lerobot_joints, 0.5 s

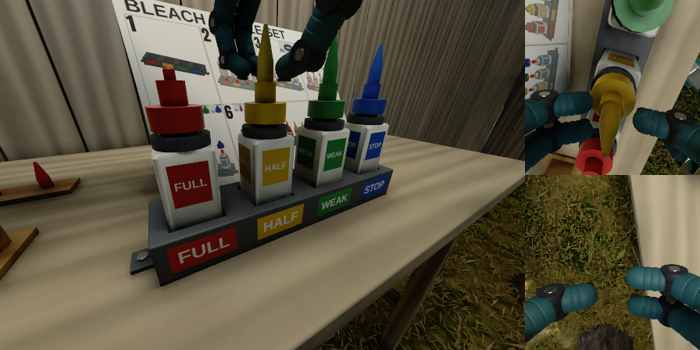R joints 89 107 -44 131 114 -93 32, 359 -319 174, 1 1 -100, 94 34 1, 20, tips 0 -19 129, 12 18 131, -12 18 131. L joints 129 42 -77 113 -74 90 -41, 377 -4 154, 3 6 -100, -76 -64 -6, 27, tips 0 23 129, 12 -21 130, -12 -21 131. Torso joints 389. Base. Head 0 25. Camera 188 0 147, 91 0 -42, 0 -100 0
{"right_j1.pos": 89.3, "right_j2.pos": 106.7, "right_j3.pos": -43.6, "right_j4.pos": 130.7, "right_j5.pos": 113.7, "right_j6.pos": -93.1, "right_j7.pos": 32.1, "right_grip.pos": 16, "right_thumb_x.pos": 0.0, "right_thumb_y.pos": -19.3, "right_thumb_z.pos": 129.5, "right_index_x.pos": 11.5, "right_index_y.pos": 17.9, "right_index_z.pos": 130.9, "right_middle_x.pos": -11.5, "right_middle_y.pos": 18.2, "right_middle_z.pos": 130.8, "left_j1.pos": 129.2, "left_j2.pos": 42.2, "left_j3.pos": -76.8, "left_j4.pos": 113.3, "left_j5.pos": -73.5, "left_j6.pos": 90.4, "left_j7.pos": -40.7, "left_grip.pos": 22, "left_thumb_x.pos": 0.0, "left_thumb_y.pos": 23.0, "left_thumb_z.pos": 129.3, "left_index_x.pos": 11.5, "left_index_y.pos": -21.5, "left_index_z.pos": 130.4, "left_middle_x.pos": -11.5, "left_middle_y.pos": -21.5, "left_middle_z.pos": 130.8, "t1.pos": 389.3, "forward.pos": 0.0, "left.pos": 0.0, "turn_left.pos": 0.0, "pan.pos": 0.0, "tilt.pos": 24.5}

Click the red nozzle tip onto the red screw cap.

{"right_j1.pos": 89.3, "right_j2.pos": 106.7, "right_j3.pos": -43.7, "right_j4.pos": 130.7, "right_j5.pos": 113.7, "right_j6.pos": -93.0, "right_j7.pos": 32.1, "right_grip.pos": 16, "right_thumb_x.pos": 0.0, "right_thumb_y.pos": -19.2, "right_thumb_z.pos": 129.5, "right_index_x.pos": 11.5, "right_index_y.pos": 18.0, "right_index_z.pos": 130.8, "right_middle_x.pos": -11.5, "right_middle_y.pos": 18.3, "right_middle_z.pos": 130.7, "left_j1.pos": 130.1, "left_j2.pos": 42.6, "left_j3.pos": -76.0, "left_j4.pos": 112.9, "left_j5.pos": -72.2, "left_j6.pos": 91.3, "left_j7.pos": -40.5, "left_grip.pos": 23, "left_thumb_x.pos": 0.0, "left_thumb_y.pos": 23.9, "left_thumb_z.pos": 129.1, "left_index_x.pos": 11.5, "left_index_y.pos": -22.3, "left_index_z.pos": 129.9, "left_middle_x.pos": -11.5, "left_middle_y.pos": -22.8, "left_middle_z.pos": 130.9, "t1.pos": 389.3, "forward.pos": 0.0, "left.pos": 0.0, "turn_left.pos": 0.0, "pan.pos": -0.1, "tilt.pos": 24.6}
